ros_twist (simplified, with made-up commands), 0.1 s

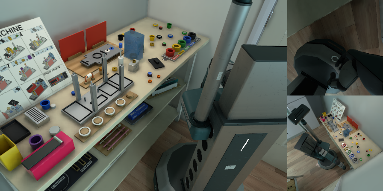R 313 -46 356, -97 24 -9, 8 -2 -100, 12, tips 18 28 107, 18 65 108, 6 44 74. Base. Camera -626 501 1471, 74 -11 -66, -9 -99 7

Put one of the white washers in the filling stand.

twist: {linear: {x: -0.003, y: -0.001, z: -0.040}, angular: {x: 0.00, y: 0.00, z: 0.00}}
gripper: {position: 0.011}
thumb: {thumb_x: 0.000, thumb_y: 0.000, thumb_z: 0.000}
index: {index_x: 0.000, index_y: 0.000, index_z: 0.000}
middle: {middle_x: 0.000, middle_y: 0.000, middle_z: 0.000}
cmd_vel: {linear: {x: 0.000, y: 0.000}, angular: {z: 0.00}}
